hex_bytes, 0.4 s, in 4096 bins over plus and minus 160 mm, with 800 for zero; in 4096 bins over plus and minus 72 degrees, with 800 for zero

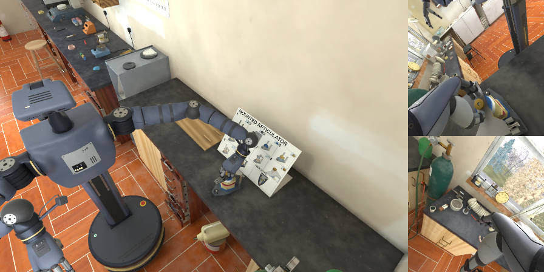R -441 804 222, 0 100 0, 64 0 -77, 96, tips 15 -12 123, 21 106 124, 4 106 125, -13 107 122, -28 104 102. L 111 990 678, 0 100 1, 81 -1 59, 34, tips 15 -22 124, 24 -71 126, 6 -71 125, -10 -42 60, -22 -40 55. Base. Camera 1973, -1 73 69, 100 1 0

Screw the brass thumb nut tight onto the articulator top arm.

8008008008008008000008008008008008008008008008008008008008008008008007FF80480080430BA668097F280080080080080080080080180583A803801824800800800
